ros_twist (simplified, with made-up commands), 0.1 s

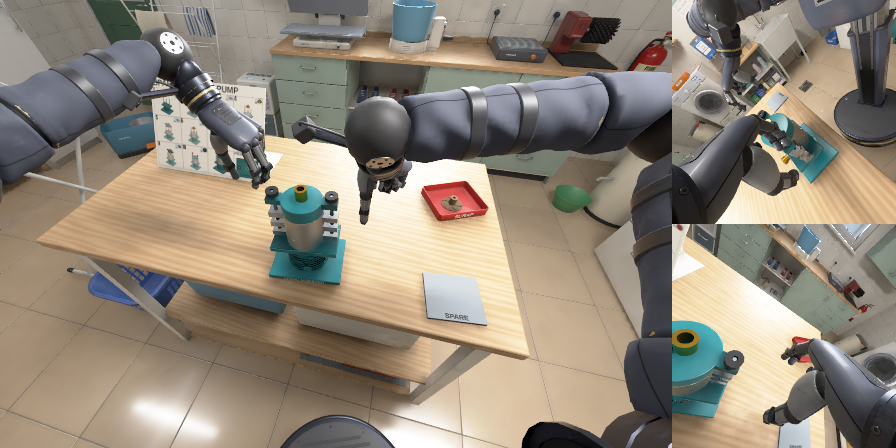R 492 -116 245, 1 1 -100, 89 -46 1, 81, tips 15 -1 125, 24 96 126, 6 95 126, -10 40 64, -22 40 58. L 568 123 262, 0 1 -100, 50 86 0, 38, tips 16 -20 124, 23 -73 126, 6 -73 125, -10 -40 65, -22 -39 58. Base. Head -6 48. Camera 130 -8 586, 67 -7 -74, -11 -99 0

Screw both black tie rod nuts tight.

right_twist: {linear: {x: -0.061, y: -0.137, z: -0.060}, angular: {x: 0.01, y: 0.03, z: 0.03}}
right_gripper: {position: 0.096}
right_thumb: {thumb_x: 0.000, thumb_y: 0.000, thumb_z: 0.000}
right_index: {index_x: 0.001, index_y: 0.014, index_z: -0.001}
right_middle: {middle_x: 0.000, middle_y: 0.000, middle_z: 0.000}
right_ring: {ring_x: 0.000, ring_y: 0.000, ring_z: 0.000}
right_little: {little_x: -0.002, little_y: 0.001, little_z: 0.015}
left_twist: {linear: {x: 0.027, y: 0.096, z: -0.023}, angular: {x: -0.02, y: 0.00, z: 1.47}}
left_gripper: {position: 0.039}
left_thumb: {thumb_x: -0.013, thumb_y: 0.027, thumb_z: 0.000}
left_index: {index_x: 0.010, index_y: -0.029, index_z: 0.000}
left_middle: {middle_x: 0.002, middle_y: -0.039, middle_z: -0.001}
left_ring: {ring_x: 0.000, ring_y: 0.000, ring_z: 0.000}
left_little: {little_x: 0.000, little_y: 0.000, little_z: 0.000}
cmd_vel: {linear: {x: 0.000, y: 0.000}, angular: {z: 0.00}}
head: {pan: 0.00, tilt: 0.00}
